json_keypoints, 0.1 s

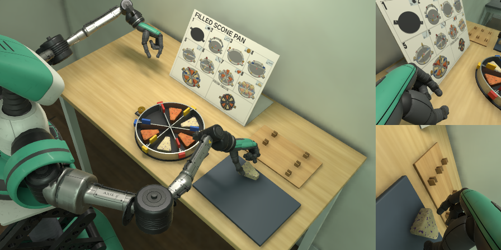R 659 -328 911, 15 -52 -84, 96 29 -1, 34, tips 15 12 125, 15 80 126, 7 43 74, -10 40 66, -21 39 60. L 616 283 983, -31 -60 -74, -90 44 2, 9, tips 15 -30 124, 16 -64 125, 6 -43 74, -10 -40 66, -21 -39 60. Base. Camera 64 -899 2002, 35 57 -75, 86 -51 1
{"right": {"points": [640.9, -265.1, 1011.2, 632.8, -335.7, 910.8, 684.9, -320.0, 910.3], "thumb": [15.1, 12.2, 124.5], "index": [15.3, 80.0, 125.6], "middle": [6.5, 43.3, 74.2], "ring": [-9.8, 40.2, 66.1], "little": [-21.4, 39.0, 59.6]}, "left": {"points": [652.9, 355.2, 1070.9, 602.7, 289.1, 983.0, 628.8, 276.5, 982.3], "thumb": [15.1, -29.6, 124.0], "index": [15.5, -64.0, 125.1], "middle": [6.5, -43.2, 74.0], "ring": [-9.8, -40.3, 66.2], "little": [-21.0, -38.7, 59.8]}, "base": [0.0, 0.0, 0.000]}

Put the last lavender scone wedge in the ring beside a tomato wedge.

{"right": {"points": [642.1, -267.0, 998.2, 635.6, -336.9, 897.8, 683.3, -323.0, 897.3], "thumb": [15.1, 15.2, 124.5], "index": [15.3, 75.2, 125.6], "middle": [6.5, 43.1, 73.5], "ring": [-9.7, 39.7, 65.9], "little": [-21.5, 39.0, 59.3]}, "left": {"points": [652.8, 355.2, 1071.0, 602.6, 289.1, 983.1, 628.7, 276.5, 982.4], "thumb": [15.6, -29.1, 124.0], "index": [16.0, -64.0, 125.5], "middle": [6.4, -43.5, 73.8], "ring": [-9.9, -40.3, 66.2], "little": [-20.7, -38.6, 59.9]}, "base": [0.0, 0.1, 0.000]}
